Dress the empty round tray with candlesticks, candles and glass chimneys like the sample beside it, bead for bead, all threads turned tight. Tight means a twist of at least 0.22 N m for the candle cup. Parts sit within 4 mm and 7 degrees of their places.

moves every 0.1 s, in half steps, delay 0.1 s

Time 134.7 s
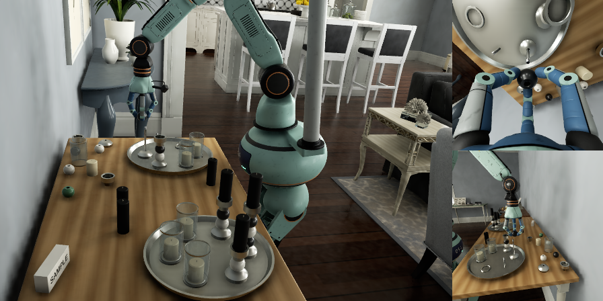C523 R434624600500600500425500434029t500478646i520511646m481512646e498502599

R502520499
R498518501
R498516501
R500514500
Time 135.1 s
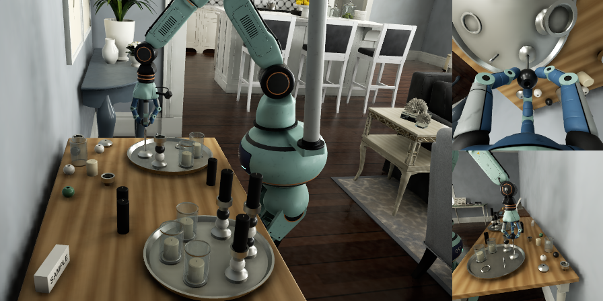C523 R436629600500600500425500434029t500478646i520511646m481512646e496503599

R500516500
R500526500
R500536500
R500550500
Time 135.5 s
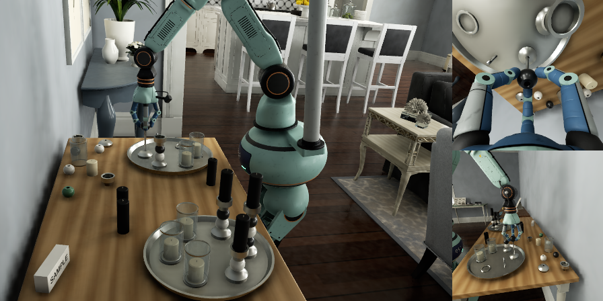C523 R436634600500600500425500434029t500478646i520511646m481512646e493506599

R500560500
R500562500
R500556500
R500546500
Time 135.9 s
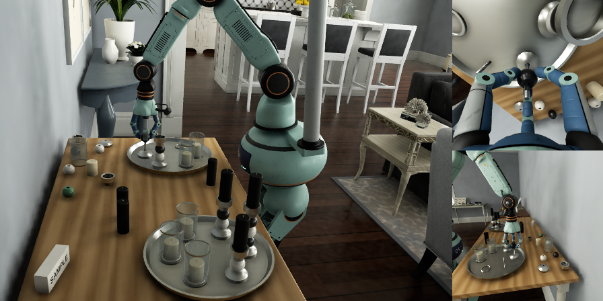C523 R436647600500600500425500434029t500478646i520511646m481512646e485513599

R500534500
R500520500
R500510500
hold
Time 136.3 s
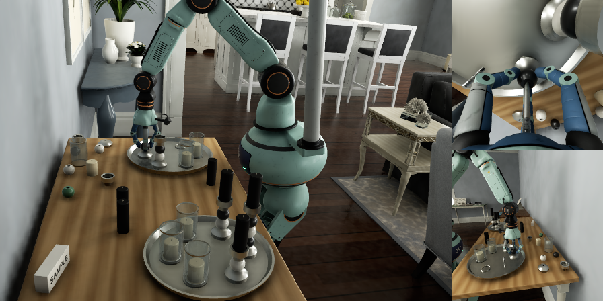C523 R436653600500600500425500434029t500478646i520511646m481512646e482516599

hold
hold
R500500500t500505498i493496498m506496498
Rt500501500i499500500m501500500
Rt500498500i502501500m498501500
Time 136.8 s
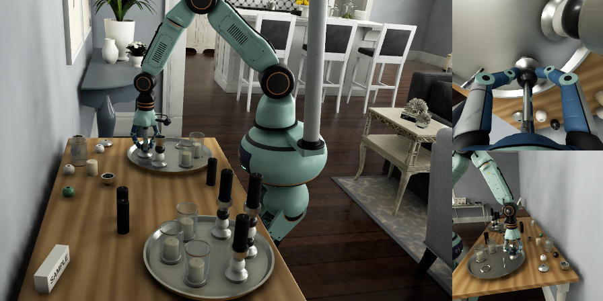C523 R436653600500600500425500434030t500477646i520512646m480512646e482516599

Rt500496500i504502500m497502500
Rt500492500i507503500m493503500
Rt500492500i506503500m493503500
Rt500495500m495502500
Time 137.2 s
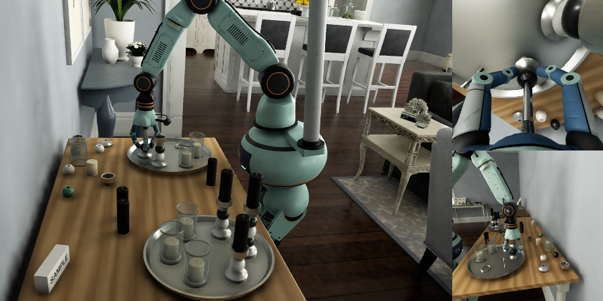C523 R436653600500600500425500434040t500472647i525514647m476514646e482516599

Rm498501500
R500490500
R500470500
R500444500
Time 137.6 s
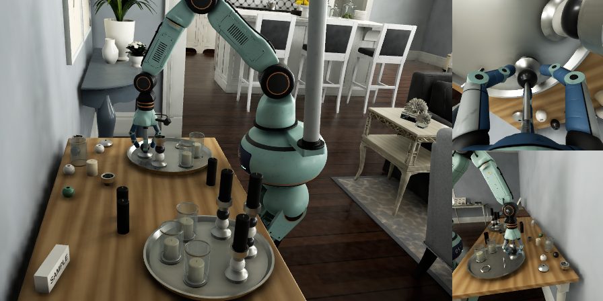C523 R436652600500600500425500434047t500468647i527516647m473516646e483514599

R500420500
R488418507500496500500
R463432518500488500500
R435460531500482500500t500488500i510506500m490506500
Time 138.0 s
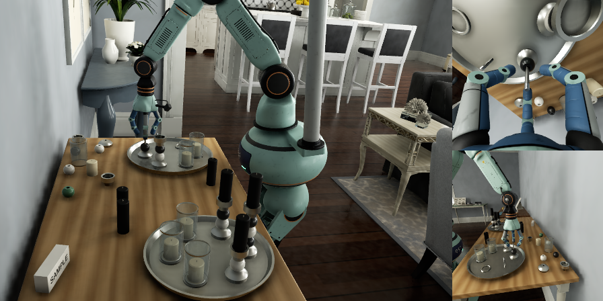C523 R434636601499600500427499432047t500468647i528516647m473516646e492507600

R413496539501478498500t500487500i511507500m488507500
R405522545501476498500i510506500m490506500
R405534545500474500500t500495500
R408542544499474502500
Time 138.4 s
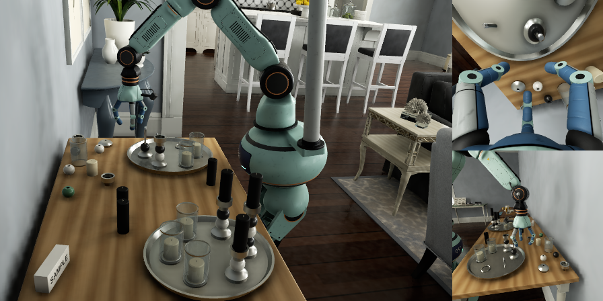C523 R415635610501600500439500420071t500456647i537522647m462522647e480518604

R410548543499476502500
R420552539499476502500
R435552531501474502500
R455546520501474502500
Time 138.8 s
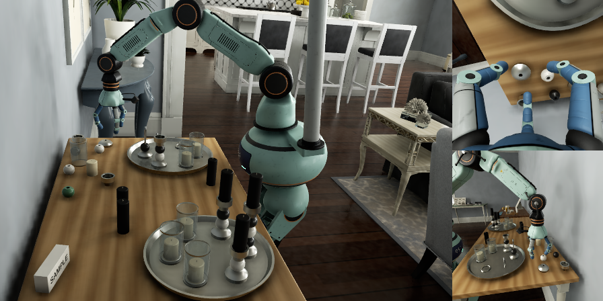C523 R397646618501600499456500410073t500455647i538522647m462522647e468537609

R474538511499476502500
R490524505499482502500
hold
R500502500
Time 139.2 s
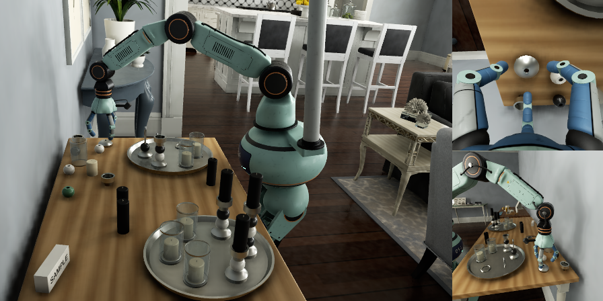C523 R392653621500600499470500404073t500455647i538522647m462522647e465543610

hold
hold
R500510500500498500500
R500522500
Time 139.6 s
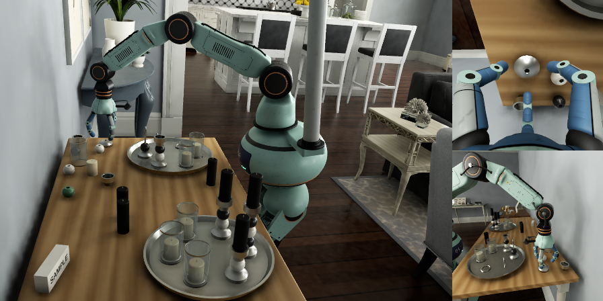C523 R392653621500600500471500404073t500455647i539522647m462522647e465543611

R500532500
R500534500
R500530500502500501500
R500524500t500506500i495497500m505497500
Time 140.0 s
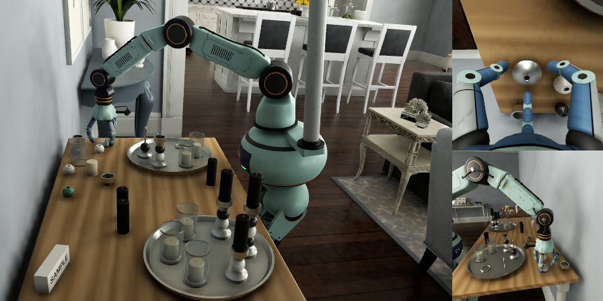C523 R392660621500600500471500404073t500455647i539522647m462522647e463548611

R498514499t500512500i490494500m510494500
R499508502t500512500i490494500m510494500
Rt500513500i489494500m510494500
Rt500499500i489494500m509495500
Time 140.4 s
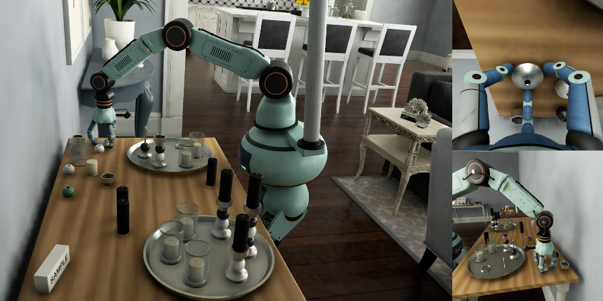C523 R392662621500600500471500404053t500467647i531518647m470517647e463549611

Rt500502499i498498499m502499499
Rt500505497i494496497m507496497
Rt500511496i489494495m512494495
Rt500510497i487493496m513493496
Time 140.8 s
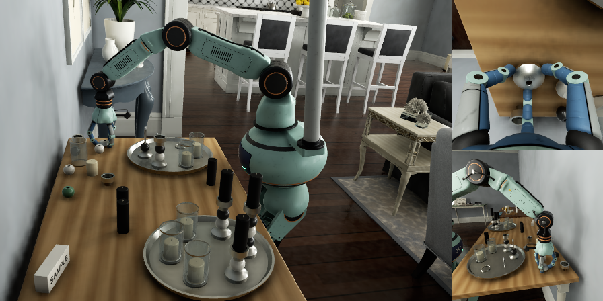C523 R392662621499600500471500404048t500469646i529517646m473516646e463549611

R502502501t500510498i486492496m513493496
R502494501i487493496
R502480501i487492496
R510456501t500509497
R523438500500498500500
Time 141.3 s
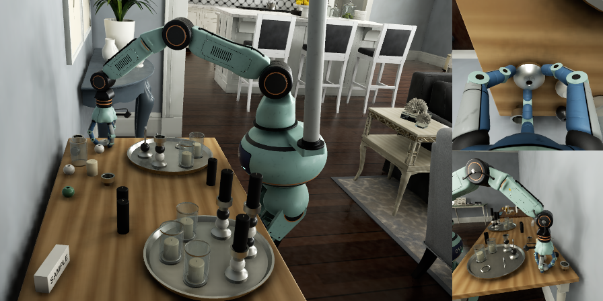C523 R392659621500600500471500404047t500470646i529517646m473516646e465545610

R548428501
R571426500
R587434501
R598448501
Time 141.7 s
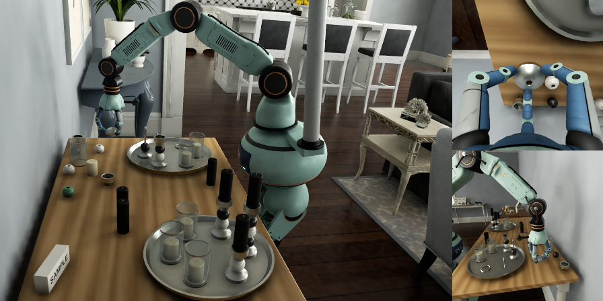C523 R404644621499600500472500404047t500470646i529517646m473516646e475525610

R602460501
R604470499
R594480500i486493496m513494496
R581490501
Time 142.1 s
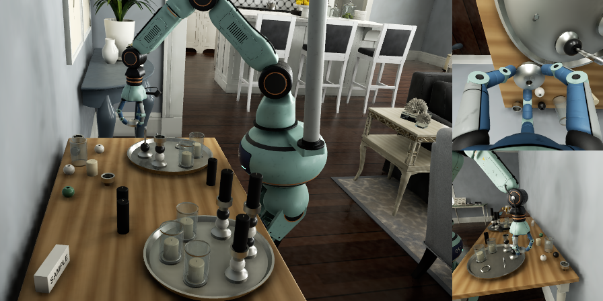C523 R426636621499600500472500404047t500470646i529517646m473515646e489510609

R556500500499498498500
R533506501
R514506502
R504502499
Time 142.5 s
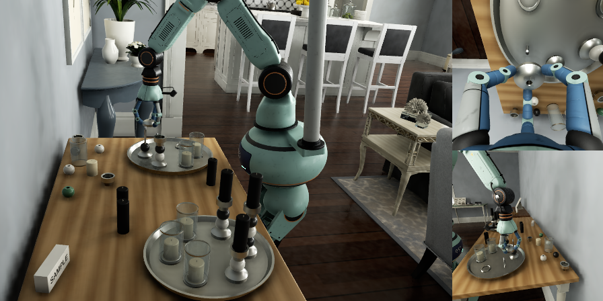C523 R437636622500600500473500404047t500470646i529517646m473516646e492506609

hold
hold
R526522512m514495496
R548542522
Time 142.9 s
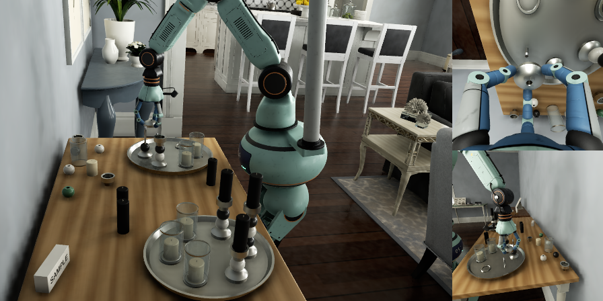C523 R437637622500600500473500404047t500470646i529517646m473516646e492507609

R533538516
R505526504
R497518497
R498514499
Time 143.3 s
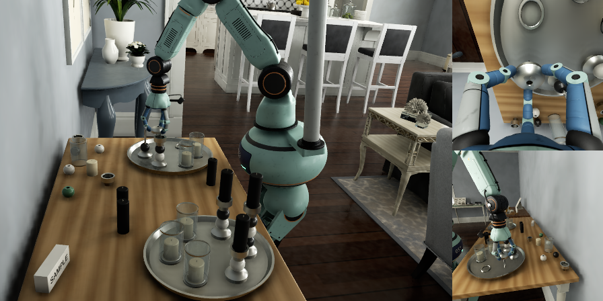C523 R443644624500600500473500404047t500470646i529517646m473516646e489509611

R500512500
R500514500
R500522500
R500532500i485494495m514494495
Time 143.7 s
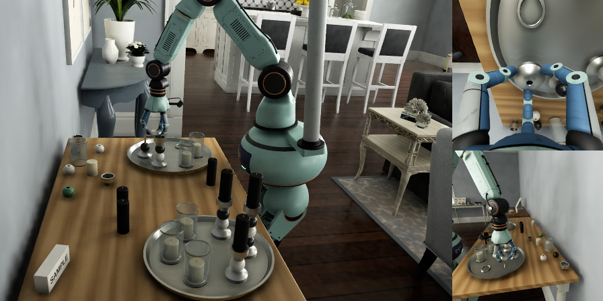C523 R443648624500600500473500404047t500470646i529517646m473516646e487511611

R500540500
R500544500
R500538500
R500528500
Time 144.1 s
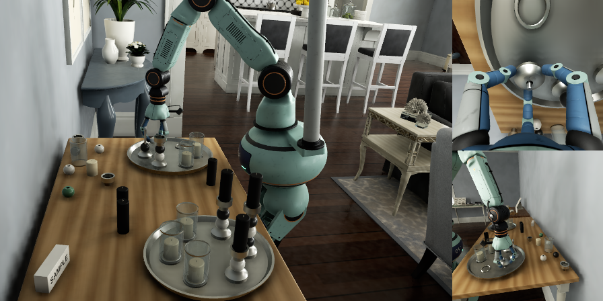C523 R443657624500600500473500404047t500470646i529518646m473516646e482517612

R500518500
R500510500
hold
hold
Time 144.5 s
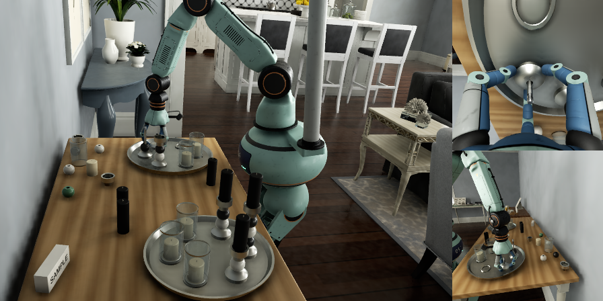C523 R443660624500600500473500404047t500470646i529517646m473516646e480519613

Rt500507498i489495497m510496497
Rt500502499i496498499m504499499
Rt500499500i501501500m499501500
Rt500497500i503502500m497502500
Rt500495500i504502500m496502500
Rt500489500i508504500m492504500
Rt500491500i505502500m494503500
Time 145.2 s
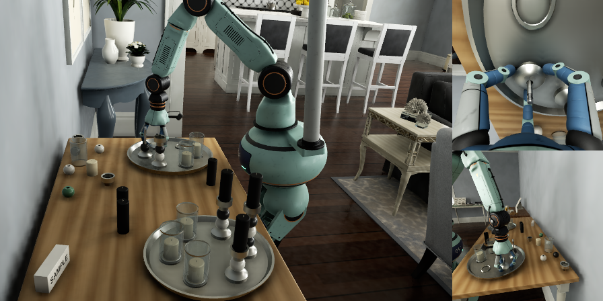C523 R443660624500600500473500404055t500466646i533519646m470518646e480519613

Ri502501500
R500498500
R500480500
R500458500
